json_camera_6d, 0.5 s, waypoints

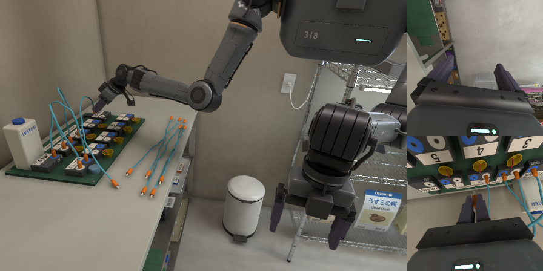R -451 -115 1061, -71 61 35, -4 47 -88, 11. L 184 177 462, -6 88 48, 95 20 -25, 94. Base. Camera 590, 6 -88 -48
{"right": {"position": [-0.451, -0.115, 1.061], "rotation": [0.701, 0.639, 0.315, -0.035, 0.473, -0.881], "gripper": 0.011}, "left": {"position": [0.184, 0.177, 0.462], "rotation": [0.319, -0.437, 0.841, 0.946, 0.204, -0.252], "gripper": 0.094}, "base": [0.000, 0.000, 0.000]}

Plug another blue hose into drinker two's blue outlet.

{"right": {"position": [-0.509, -0.060, 1.093], "rotation": [0.702, 0.635, 0.322, -0.030, 0.479, -0.877], "gripper": 0.000}, "left": {"position": [0.184, 0.176, 0.462], "rotation": [0.319, -0.437, 0.841, 0.946, 0.204, -0.252], "gripper": 0.094}, "base": [0.000, 0.000, 0.000]}
